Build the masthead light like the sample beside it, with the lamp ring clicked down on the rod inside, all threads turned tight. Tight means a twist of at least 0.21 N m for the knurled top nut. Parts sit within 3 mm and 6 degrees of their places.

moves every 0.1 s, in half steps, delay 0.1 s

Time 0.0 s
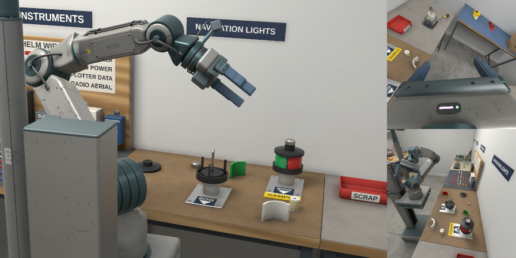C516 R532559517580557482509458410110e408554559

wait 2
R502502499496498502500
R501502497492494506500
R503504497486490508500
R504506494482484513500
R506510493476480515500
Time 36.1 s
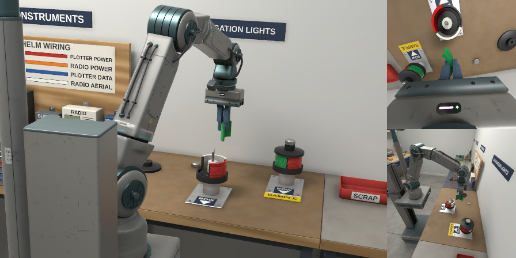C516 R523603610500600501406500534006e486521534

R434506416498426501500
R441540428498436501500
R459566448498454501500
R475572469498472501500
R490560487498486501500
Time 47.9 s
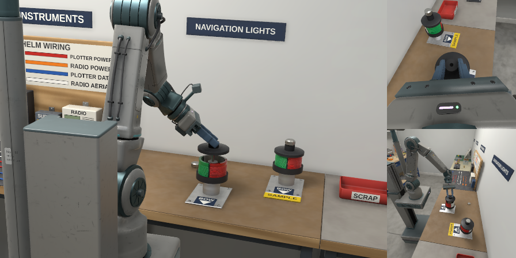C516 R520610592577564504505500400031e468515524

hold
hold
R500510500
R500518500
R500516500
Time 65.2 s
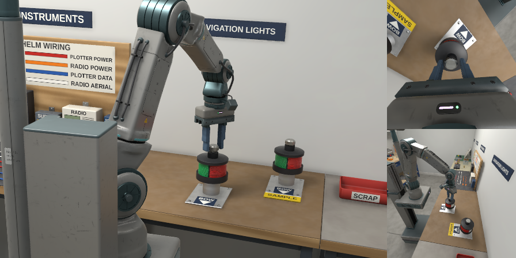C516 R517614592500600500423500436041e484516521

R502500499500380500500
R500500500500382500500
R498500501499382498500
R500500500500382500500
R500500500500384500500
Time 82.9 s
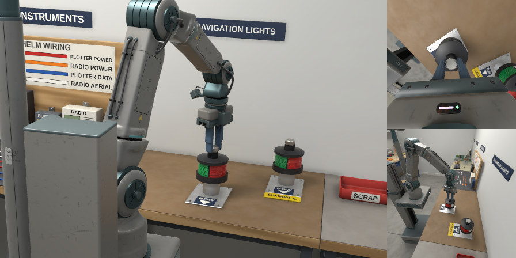C516 R518615592500600500572500569029e477516525

hold
hold
hold
R498502501500498500512
hold
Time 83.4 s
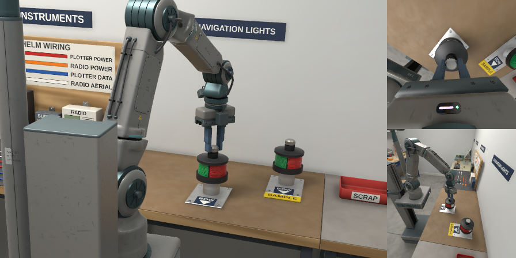C516 R518615592500600500585500553029e477516525

hold
hold
R499500498500486500500
R500500500500460500500
R500498500500428500500
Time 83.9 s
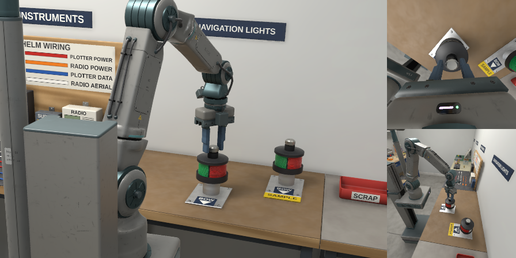C516 R517615592500600500581500559041e477516526

R500500500500402500500
R500500500499388498500
R500500500499384498500e514500492
R500500500500384500500
R502500499498384501500
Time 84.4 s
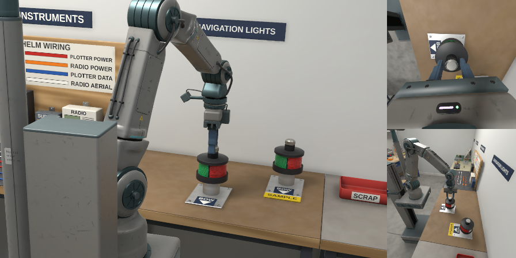C516 R517615592500600500506500600041e479516524

R500500500498384501500
R498500501500382500500
R500500500500382500500
R502498499499382498500
R500500500499384498500
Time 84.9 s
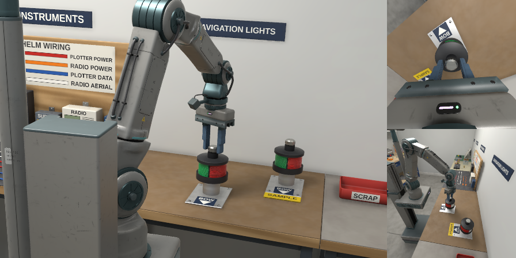C516 R517615592500600500418500557041e481516523

R500500500498384501500
R500500500498382501500
R500500500500382500500
R499498498500384500500e515502489
R499498498499384498500
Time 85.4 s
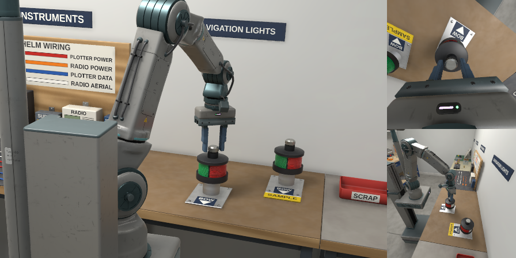C516 R517615592500600500408500460041e484516522

R503500501499382498500
R500500500500382500500
R500500500500384500500
R500500500500384500500
R498500501498382501500
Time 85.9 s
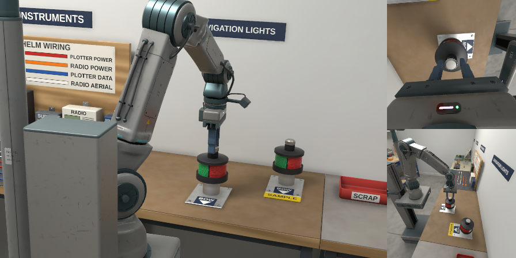C516 R517615592500600500486500401041e487517519

R500500500497382499500
R500500500499392498500e521504488
R500500500500410500500
R500500500501440502500
R500500500500470500500
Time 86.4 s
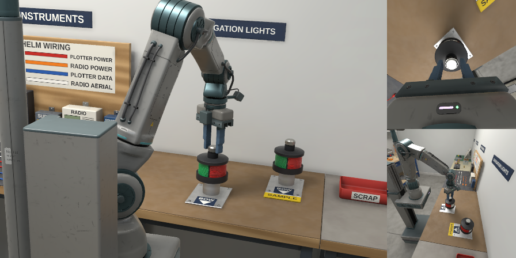C516 R517615592500600500569500428041e492518517

R498500501500492500460
hold
hold
hold
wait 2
R501500502500528500500
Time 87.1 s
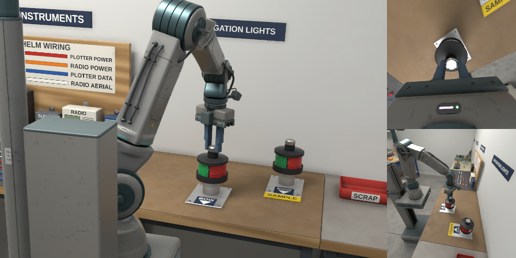C516 R517615592500600500574500433029e492518517

R501500502502558499500
R501500502502588499500
R500500500502604499500
R500500500501614502500
R500500500501616502500
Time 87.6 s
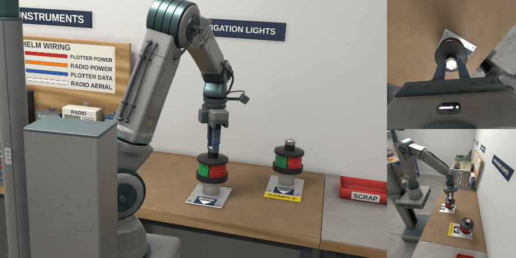C516 R517615592500600500520500402028e489517518

R500500500502618499500
R500500500502618499500
R499500498502618499500
R499500498503618501500
R499500498502616499500
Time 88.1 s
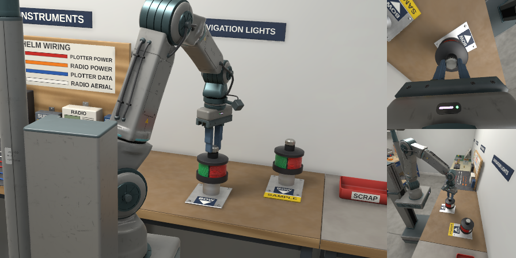C516 R517615593500600500427500432028e485517521

R499500498500616500500
R498500496500618500500
R498500496500618500500
R498502496500618500500
R498502496500616500500
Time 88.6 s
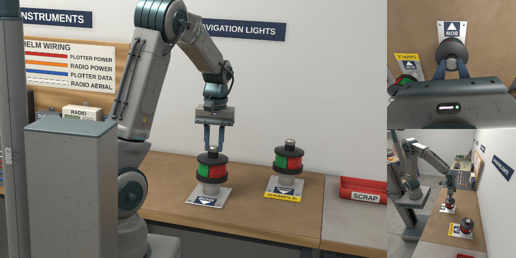C516 R518615593500600500404500527028e482516523

R497502497500616500500e496500500
R497502497501618502500
R497502497503618501500
R497502497502618499500
R497502497501616502500
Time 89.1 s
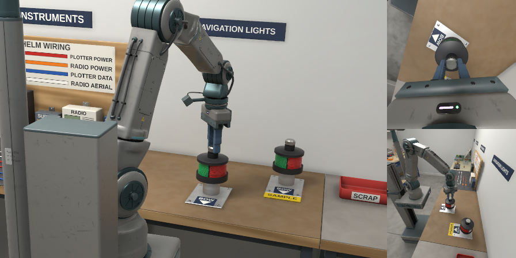C516 R518615592501600500473500596028e480516523

R495502498501616502500
R497502499501618502500
R497502499500618500500
R501502497500604500500
R499502498502582499500
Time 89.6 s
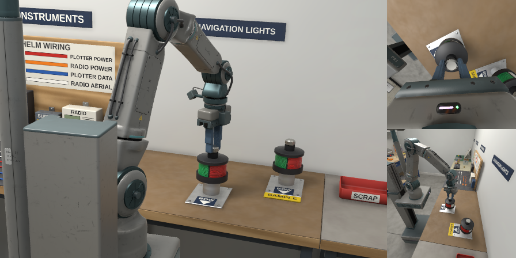C516 R517615593500600499565500576031e478516525

R499502498502548499500
R499502498500520500500
hold
hold
R499500498500502500522
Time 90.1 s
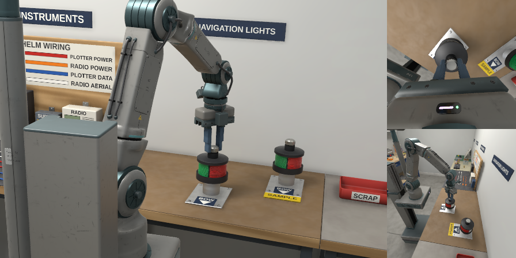C516 R517615593500600500584500554028e477516526

hold
hold
hold
R500498500
R499488498
R499470498501500502500
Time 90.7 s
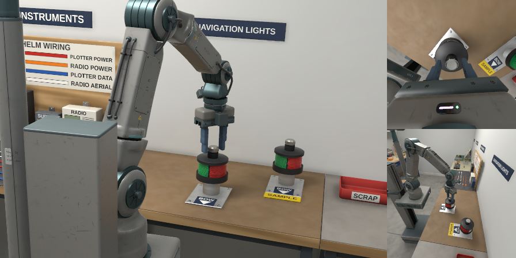C516 R517615592500600500584500554050e477516525

R499444498503500503500
R497422497509502505500
R490416492516506511500
R484424488524508515500
R480450485532512518500
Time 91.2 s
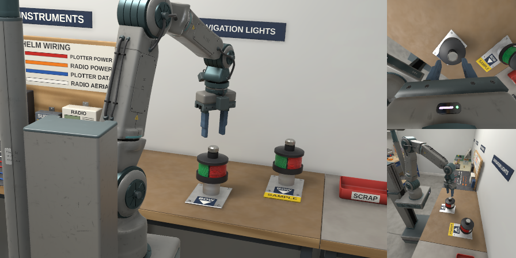C516 R516601592497600506585500552050e473514518

R478474481539512520500
R478488481543514522500
R478492481545514522500
R478494481544514520500
R478494481543512518500
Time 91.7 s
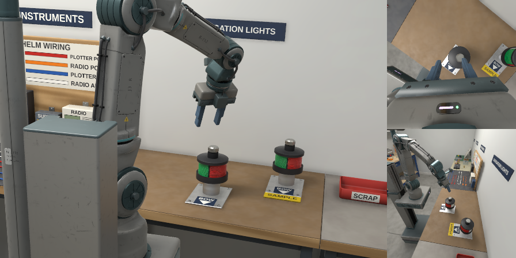C516 R511593587482590539591500542050e465511504

R481494482540512517500
R485494485537510514500
R488496488526508510500
R492496493518506505500
hold
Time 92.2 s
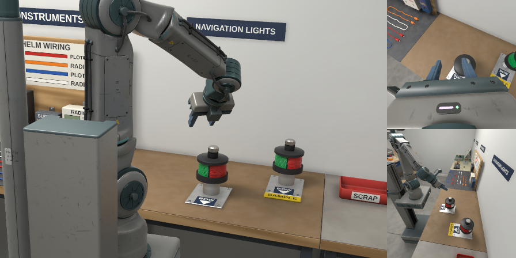C516 R507592583476570568594500533050e459511495

hold
hold
hold
hold
hold
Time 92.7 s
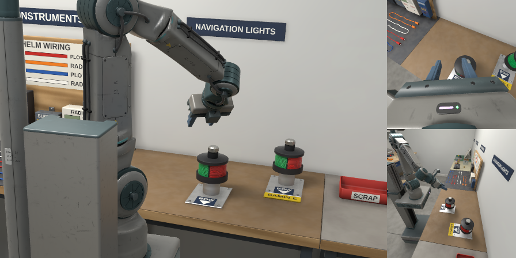C516 R506592583477567571595500532050e458511494

hold
hold
hold
hold
hold
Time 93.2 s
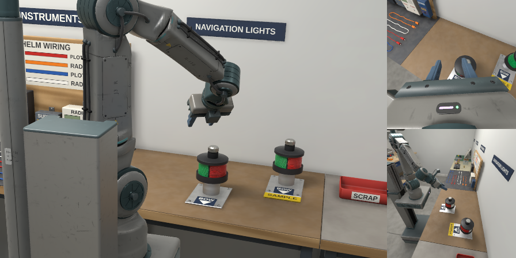C516 R506592583477567570595500532050e458511494

done
